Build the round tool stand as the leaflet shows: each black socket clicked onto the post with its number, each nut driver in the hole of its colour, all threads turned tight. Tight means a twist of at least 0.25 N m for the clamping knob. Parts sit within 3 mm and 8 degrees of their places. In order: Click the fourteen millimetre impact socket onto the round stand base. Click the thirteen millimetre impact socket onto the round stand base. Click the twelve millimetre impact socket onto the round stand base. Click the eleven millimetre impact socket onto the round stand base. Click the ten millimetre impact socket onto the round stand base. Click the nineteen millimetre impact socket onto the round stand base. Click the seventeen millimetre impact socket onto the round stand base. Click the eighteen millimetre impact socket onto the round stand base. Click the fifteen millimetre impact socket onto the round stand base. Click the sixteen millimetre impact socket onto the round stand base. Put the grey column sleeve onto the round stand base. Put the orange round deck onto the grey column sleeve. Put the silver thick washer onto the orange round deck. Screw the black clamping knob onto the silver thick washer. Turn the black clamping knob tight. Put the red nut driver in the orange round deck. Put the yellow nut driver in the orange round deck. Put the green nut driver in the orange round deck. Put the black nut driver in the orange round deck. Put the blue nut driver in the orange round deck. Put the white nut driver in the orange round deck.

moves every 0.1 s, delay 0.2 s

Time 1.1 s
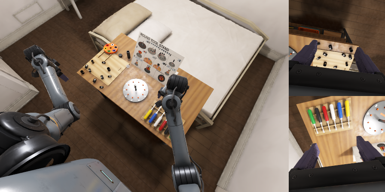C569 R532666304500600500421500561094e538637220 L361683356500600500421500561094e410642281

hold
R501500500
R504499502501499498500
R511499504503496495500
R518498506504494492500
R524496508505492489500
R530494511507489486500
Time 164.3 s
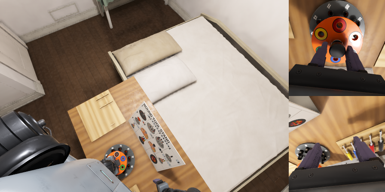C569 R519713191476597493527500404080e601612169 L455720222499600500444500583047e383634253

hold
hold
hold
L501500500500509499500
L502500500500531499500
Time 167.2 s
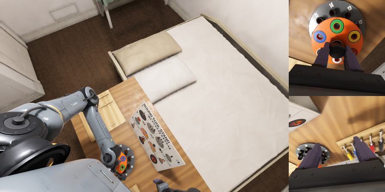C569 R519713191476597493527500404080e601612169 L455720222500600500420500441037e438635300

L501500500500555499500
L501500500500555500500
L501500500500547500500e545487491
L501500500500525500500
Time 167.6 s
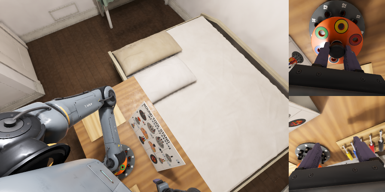C569 R519713191476597493527500404080e601612169 L455720222500600500402500520037e462630298

L501500500500507500500
hold
hold
L501500500500499500510
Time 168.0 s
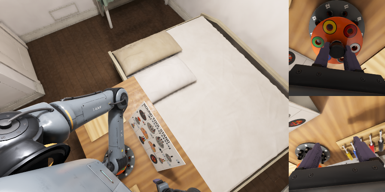C569 R519713191476597493527500404080e601612169 L455720223500600500414500551037e468628297

hold
hold
hold
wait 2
L500500499500491500500
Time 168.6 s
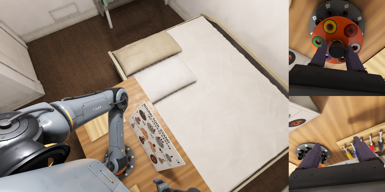C569 R519713191476597493527500404080e601612169 L455720223500600500414500551047e468628297

L500500499500469500500
L500500500500451500500
L499500501500444500500e444512509
L500500500500444499500
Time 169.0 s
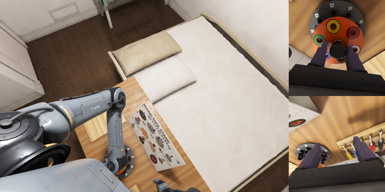C568 R516712194476597494525500403080e598611171 L453719227500600500403500523047e456630304

L499500500500444499500
L500499499500444500500
L500499500500444500500e450504494
L501500500500444499500
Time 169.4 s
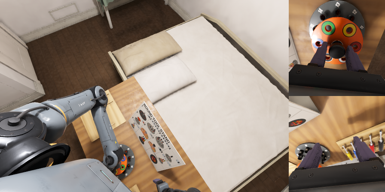C569 R519713191476597493527500404080e601612169 L455720223500600500420500440047e433635299

L501500500500444499500
L501500499500444499500
L500500499500444500500
L501499500500444500500
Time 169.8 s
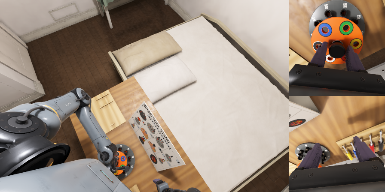C569 R519713191476597493527500404080e601612169 L455720223500600500494500400047e416635296

L501499500500444499500
L501500500501445499500
L500500500501445500500
L500500499500444500500e481500486
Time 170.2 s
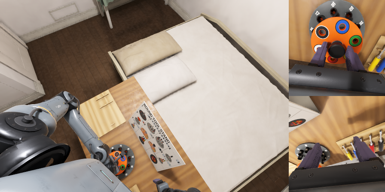C569 R519713191476597493527500404080e601612169 L455720223500600500572500431047e405635292

L500500500500444499500
L501500500500444499500
L501500500500444500500e485502480
L500500500501444500500
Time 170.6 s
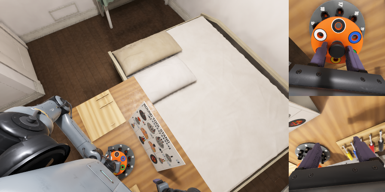C569 R519713191476597493527500404080e601612169 L455720223500600500600500509047e397635285

L500500500501445500500e487503476
L501500501500444500500
L499500499500444500500
L501501500501444500500
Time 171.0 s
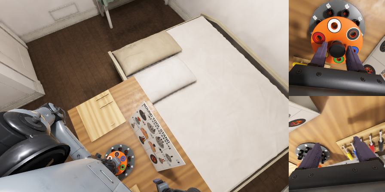C569 R519713191476597493527500404080e601612169 L455720223500600500558500581047e389635273

L502501501501444500500
L500500500501453500488
L499500500501475500500
hold
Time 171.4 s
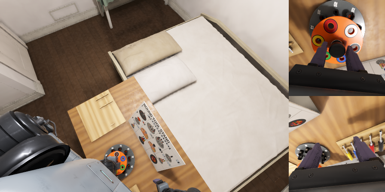C569 R519713191476597493527500404080e601612169 L455720222499600500477500597047e384635259

hold
hold
hold
L500500499499509500500
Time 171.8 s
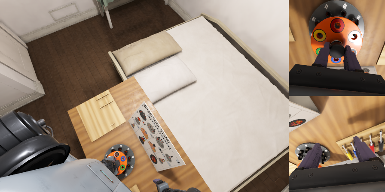C569 R519713191476597493527500404080e601612169 L455720223499600500465499594037e384635258

L501500499499531500500
L501500499500549499500
L501500499500555499500
L501500499500555500500
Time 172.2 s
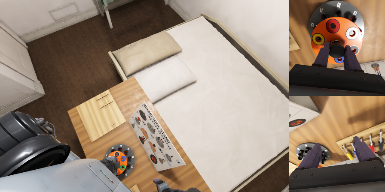C569 R519713191476597494527500404080e601612169 L455720223500600500505500600037e387636266

L501500499500555500500
L501500499500556500500
L501500499500556500500
L501500499500556500500
